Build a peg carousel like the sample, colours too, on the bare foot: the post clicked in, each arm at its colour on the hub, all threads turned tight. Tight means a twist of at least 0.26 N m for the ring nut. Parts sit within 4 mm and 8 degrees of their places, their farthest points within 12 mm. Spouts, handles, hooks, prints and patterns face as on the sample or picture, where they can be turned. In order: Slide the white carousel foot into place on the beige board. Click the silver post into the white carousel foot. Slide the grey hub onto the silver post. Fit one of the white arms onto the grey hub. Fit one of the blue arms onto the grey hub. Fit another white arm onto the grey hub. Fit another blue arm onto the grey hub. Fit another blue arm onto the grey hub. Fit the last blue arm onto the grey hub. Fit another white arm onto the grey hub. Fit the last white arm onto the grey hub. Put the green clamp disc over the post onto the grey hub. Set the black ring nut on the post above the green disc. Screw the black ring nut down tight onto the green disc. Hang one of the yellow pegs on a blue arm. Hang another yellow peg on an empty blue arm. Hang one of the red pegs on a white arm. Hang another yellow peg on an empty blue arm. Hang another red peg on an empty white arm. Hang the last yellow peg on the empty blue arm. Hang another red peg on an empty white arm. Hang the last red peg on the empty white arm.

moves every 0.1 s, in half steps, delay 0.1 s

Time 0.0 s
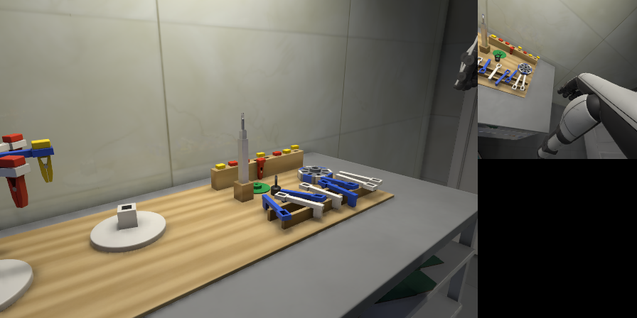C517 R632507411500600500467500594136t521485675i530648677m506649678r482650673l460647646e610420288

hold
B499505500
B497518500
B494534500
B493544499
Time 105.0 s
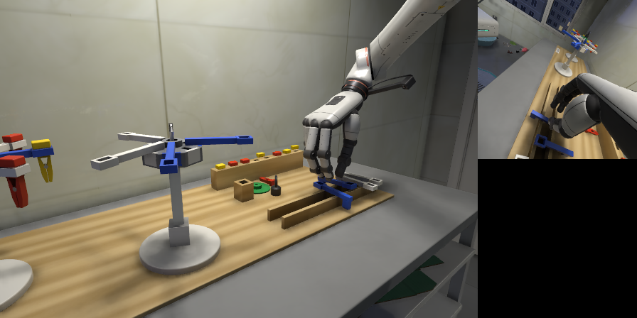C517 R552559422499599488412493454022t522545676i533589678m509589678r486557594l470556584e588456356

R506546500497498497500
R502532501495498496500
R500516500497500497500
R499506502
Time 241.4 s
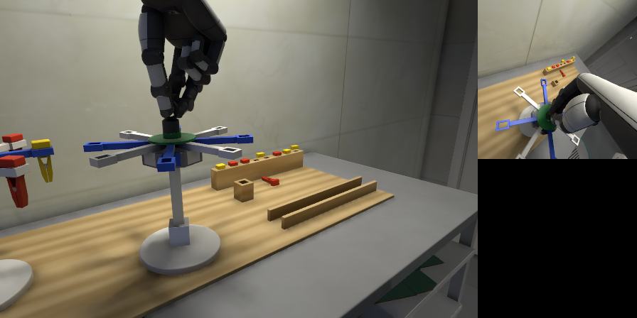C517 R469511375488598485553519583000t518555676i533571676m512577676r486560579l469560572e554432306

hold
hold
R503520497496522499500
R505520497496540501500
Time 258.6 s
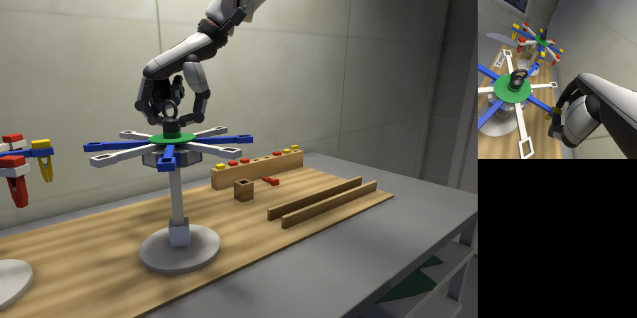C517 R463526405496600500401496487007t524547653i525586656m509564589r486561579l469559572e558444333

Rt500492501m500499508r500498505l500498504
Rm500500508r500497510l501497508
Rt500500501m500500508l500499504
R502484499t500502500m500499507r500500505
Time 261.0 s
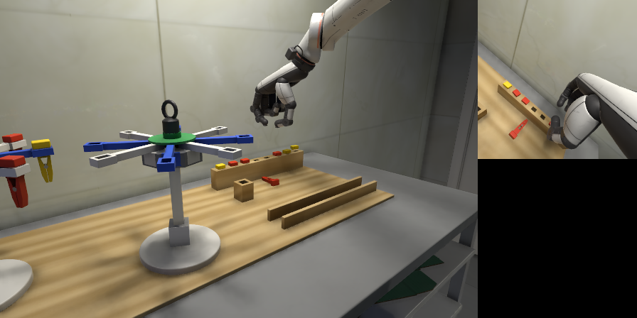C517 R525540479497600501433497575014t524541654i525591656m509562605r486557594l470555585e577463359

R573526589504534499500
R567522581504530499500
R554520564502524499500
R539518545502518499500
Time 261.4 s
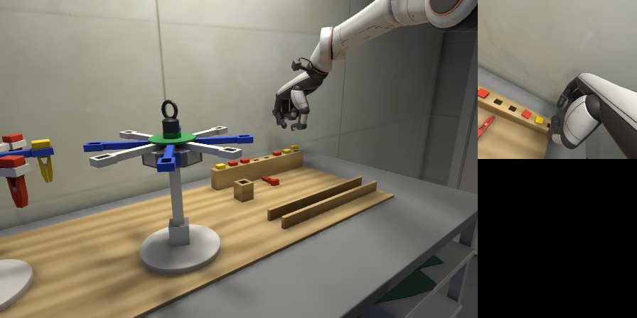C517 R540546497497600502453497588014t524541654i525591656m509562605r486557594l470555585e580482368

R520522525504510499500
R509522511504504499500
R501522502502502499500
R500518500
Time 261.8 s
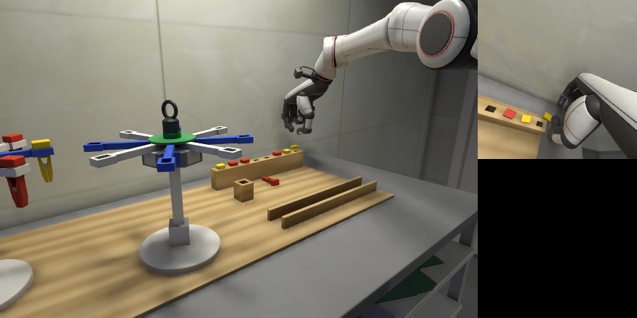C517 R545551502498600503459496591014t524541654i525591656m509562605r486557594l470555585e580488370

R498508499
hold
hold
hold
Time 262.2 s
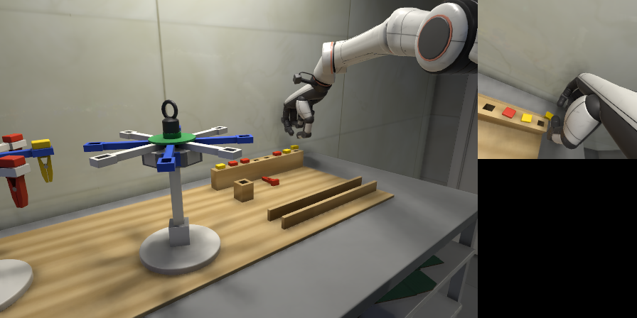C517 R544553503498600503459496591014t524541654i525591656m509562605r486557594l470555585e580488370

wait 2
R499498496
hold
R499496496
hold
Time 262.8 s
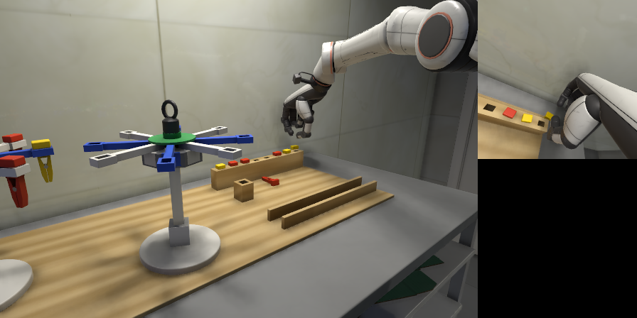C517 R544553502498600503459496591014t524541654i525591656m509562605r486557594l470555585e580488370

hold
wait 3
R501512496
R501528496
R501536498
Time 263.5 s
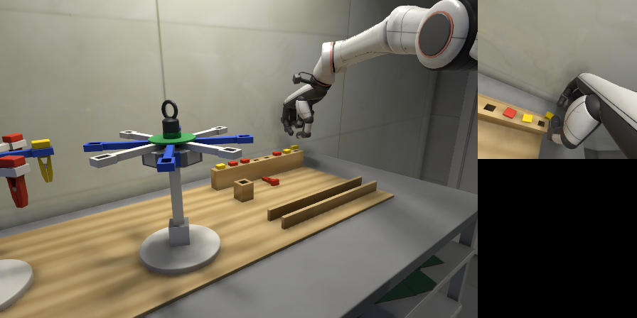C517 R544555502498600503459496591014t524541654i525591656m509562605r486557594l470555585e580488370

R502536499500502500500t500503500i500497500
R502530499t500501500i500499500
R501524496t501504499i501496499m500500497r500501497l500501498
R501514496t500503500i500497500m499500500r500501500l500501500
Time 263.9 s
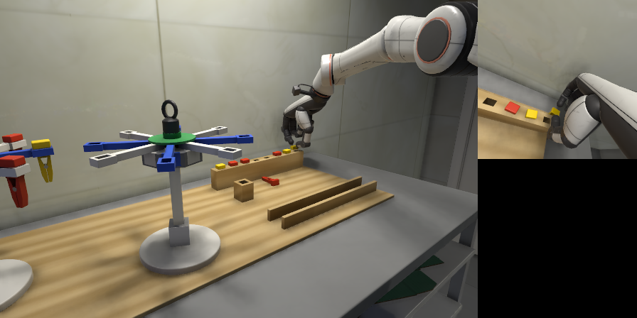C517 R544563502498600503460497592012t524543654i525590657m509562605r486557594l470555585e580490370

R499508498t500501500i500498500
Rt500504499i500496498m500500498r500500498l500500498
R501504498t501508497i502492496m501500495r500500496l501500496
Ri501492497r500500496l501501496
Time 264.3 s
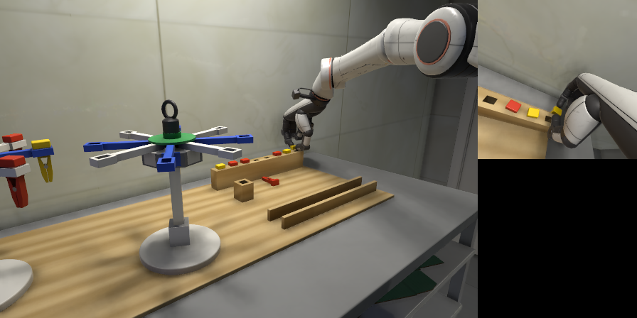C517 R544564502498600503460496592007t524546653i525586655m509561603r486557592l470556583e580490370

Rt501504499i501496499m500500495r500500496l501501496
Rt500505499i500496499m500500496r499500496l501501497
Rm500500496r499501496l500501497
Rt501507498i501494498m500500496r500501496l500501497
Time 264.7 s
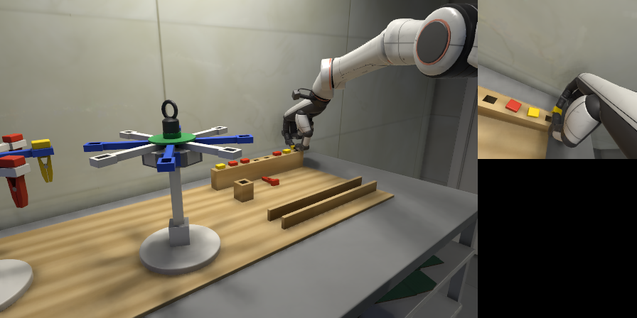C517 R544564502498600503460496592003t525549653i526583655m509562596r486557586l470557578e580490370

Rm500500496r500501496l500501497
Ri501493498m500500496r500501496l500501497
Rt501507498m500501497l500501497
R501490498t501508498m500502498r499502498
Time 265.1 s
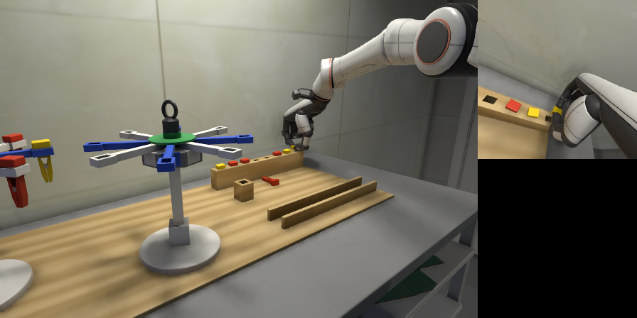C517 R544564502498600503460496592002t525549653i526583655m509562591r486559582l469559574e580490370

R501468498m500502498r499502498
R501438498
R501416496
R497416489
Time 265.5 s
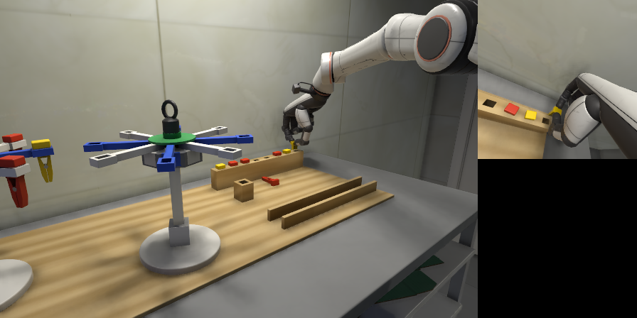C517 R544556502498600503460496592003t525549654i526583656m509564589r485560580l469559572e580487370

R491432474
R486452458499502498500
R481466446
R477474437500502500500
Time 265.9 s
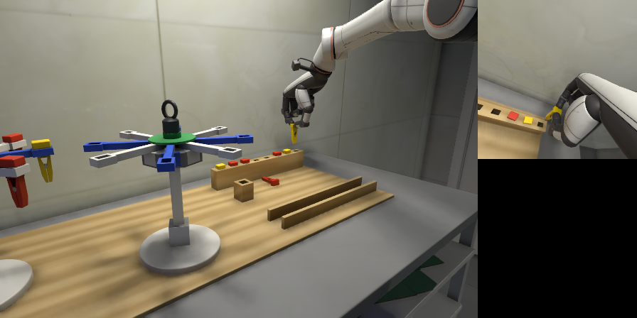C517 R542542496499600503461496592003t525549654i526583656m509564589r485560580l469559572e579469363

R476476428500504500500
R471470416498506499500
R464466404498504499500
R463462395498504499500
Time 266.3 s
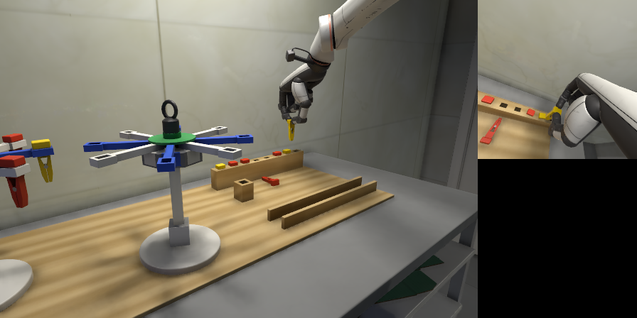C517 R536537480498600504464496593003t525549654i526583656m509564589r485560580l469559572e577449348

R460460390498506499500
R458460385496506499500
R458460385496506499500
R458460385496506499500
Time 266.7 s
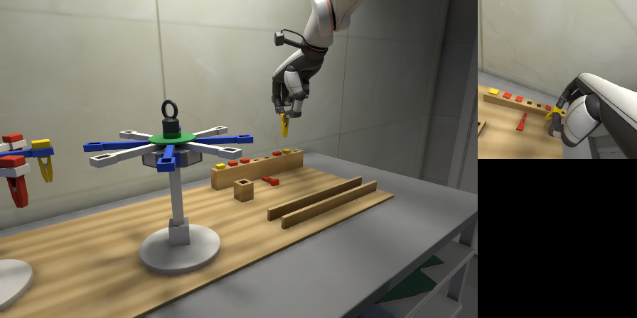C517 R527529456498600505468495595003t525549654i526583656m509564589r485560580l469559572e577433328

R458460389496506499500
R459460387496506499500
R459460387496506499500
R459460387496504499500
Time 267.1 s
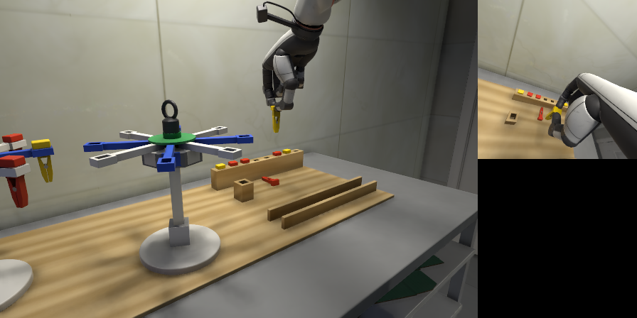C517 R518520432498600505473495596003t525549654i526583656m509564589r485560580l469559572e580425309

R459460387496506499500
R459460387496506499500
R458460385496506499500
R458460389497506497500
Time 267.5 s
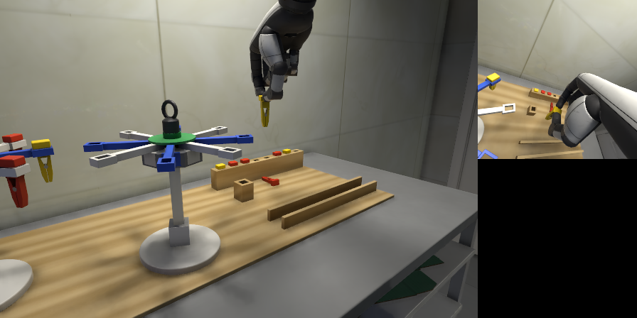C517 R509512407498600505477495597003t525549654i526583656m509564589r485560580l469559572e585421294

R460460392496506499500
R464464404496504499500
R472474420496504499500
R481494452
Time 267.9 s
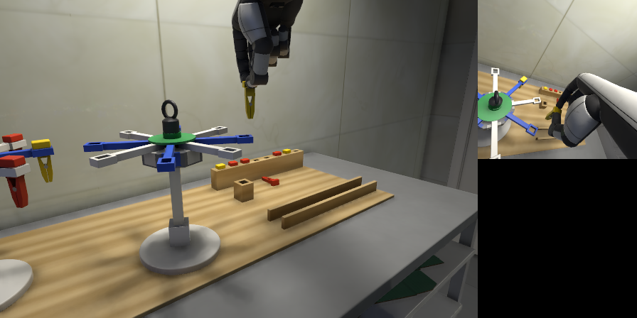C517 R501504385499600505481494598003t525549654i526583656m509564589r485560580l469559572e591420286

R490510476
R496520493
R501522498
R502514501
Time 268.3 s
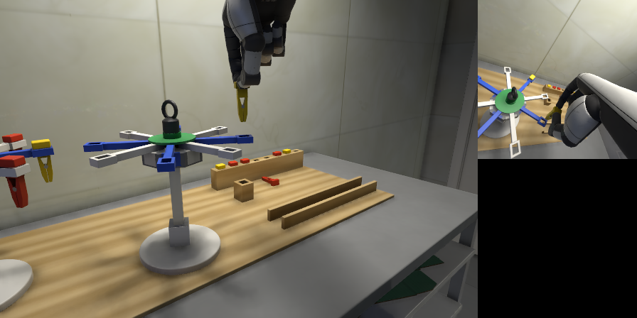C517 R498507380499600504482496598003t525549654i526583656m509564589r485560580l469559572e591420286

hold
hold
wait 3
R504500501
hold
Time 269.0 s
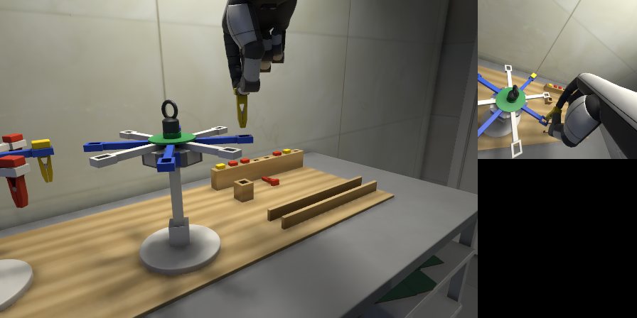C517 R498508380499600504482496598003t525549654i526583656m509564589r485560580l469559572e591420287

hold
R502498501
Rt500508497i501492496r500501499
hold
hold
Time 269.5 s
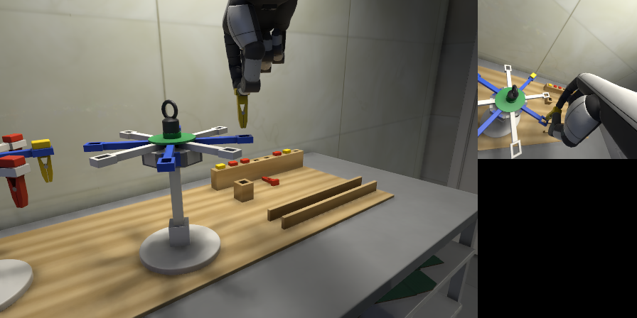C517 R499508380499600504482496598003t524549654i526583656m509564589r486561579l469559572e590420287

hold
hold
R506508495501504502500
R508518494503508505500
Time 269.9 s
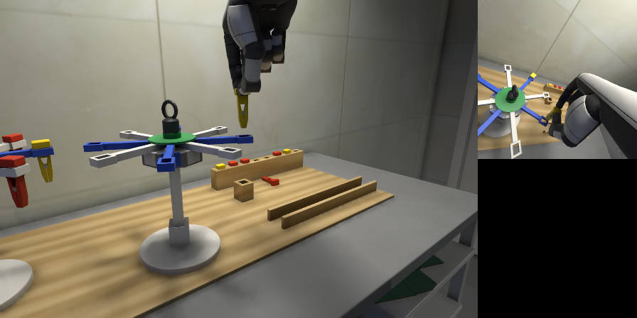C517 R499509380499600504483496599003t524549654i526583656m509564589r486561579l469559572e591420286

R508524494503508505500
R506530495503506503500
R504536499
R502542499
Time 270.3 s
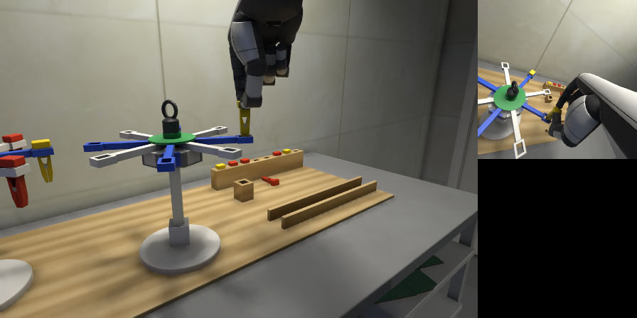C517 R499516379496600506488494599003t524549654i526583656m509564589r486561579l469559572e590420287

R502544499
R502542501
R501532502
R503520503
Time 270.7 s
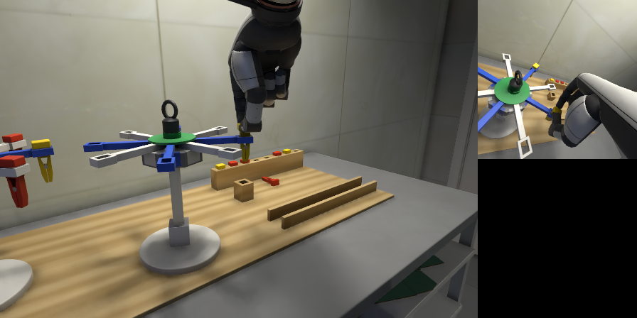C517 R499525379497600506488494599003t524549654i526583656m509564589r486561579l469559572e587420289

R503508503
R502502501
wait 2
Rt501506498i501494498
Rt500502499i500498499
Rt500499500i500501500
Rt500499500
Rt500498500i500502500
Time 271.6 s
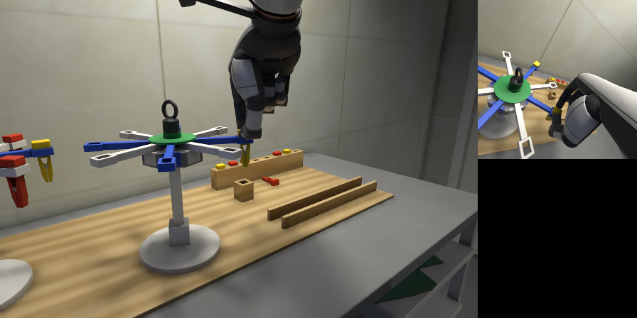C517 R499526380496600506488494599005t524548653i526584656m509564589r486561579l469559572e587420289

Rt500497500i500502500
Rt500494501i499506500m500499503r500499502l500499502
Rt500493501i499506500m500499508
Rt500493502m500497510r500497508l501497507
Rt501498501i500502501m500499510r500498506l501499504
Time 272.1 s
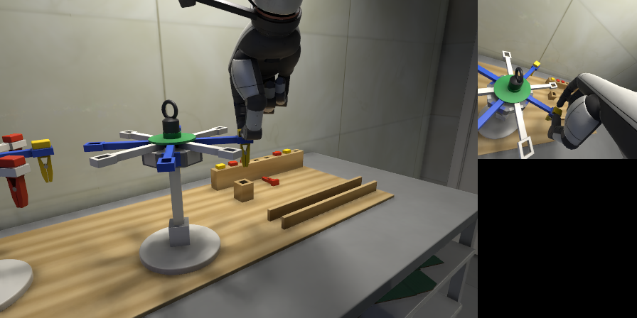C517 R499526380497600506488494599014t524542654i525590656m509562595r486559582l469558574e587420289

R502494499m499500508l501498507
R502476501t500502500r500500503l501499506
R503456503m500500503r500500503
R505442512r500500503
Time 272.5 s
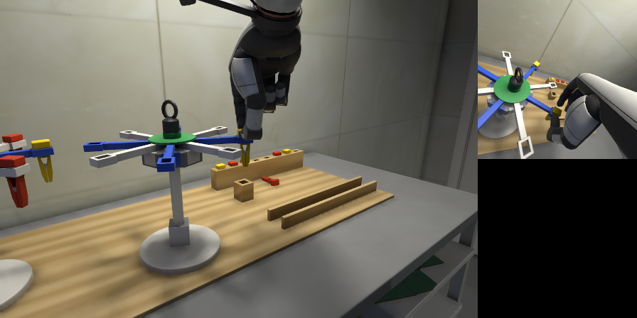C517 R499523380496600506488494599014t524541655i525592657m509562604r486558589l469556583e588420288

R509444526498498499500r500500503
R513464548498494499500r500500503l500500501
R518492566500492500500r500500503
R525518585500492500500
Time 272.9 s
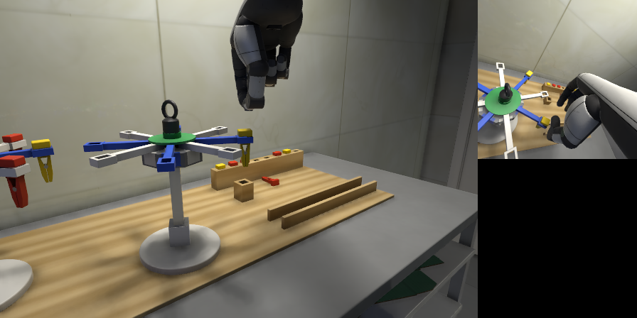C517 R501514387497600505485495599014t524542655i525592657m509561605r486558592l469556584e588420289

R529530599500490500500l501500500
R532538610500488500500
R532538610502488501500
R532538608504490501500
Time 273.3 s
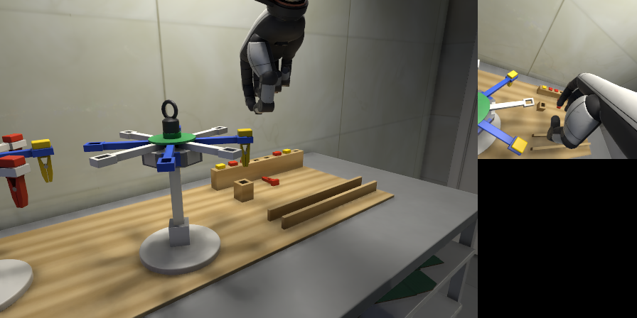C517 R507521409497600503476497597014t524542655i525592657m509561605r486558594l470556585e580423302

R532538608504490501500
R532540610502490501500
R532538610502490501500
R532538610504488501500
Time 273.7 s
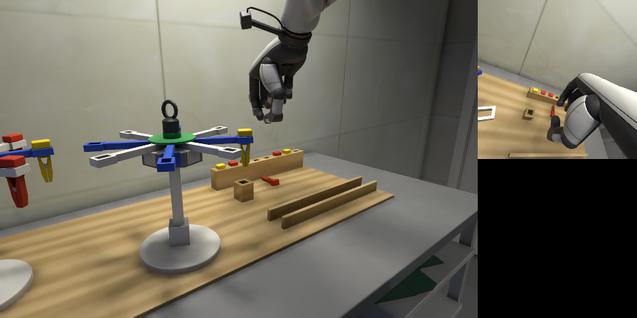C517 R513529433498600502468497595014t524542655i525592657m509561605r486558594l470556585e575429320

R532538608504488501500
R532538608504490501500
R530540607504490501500
R530540607504490501500
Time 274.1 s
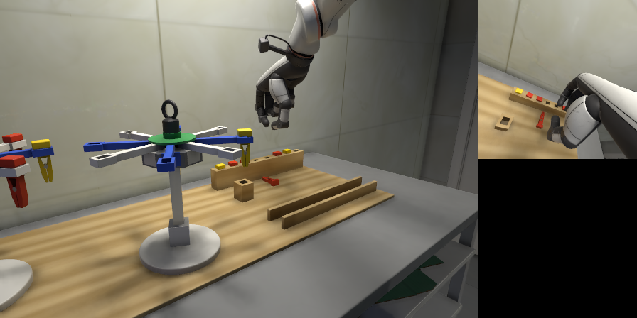C517 R519538457498600502460497591014t524542655i525592657m509561605r486558594l470556585e573441339

R529538605504490501500
R527534592504490501500
R521530575502492501500
R513528548
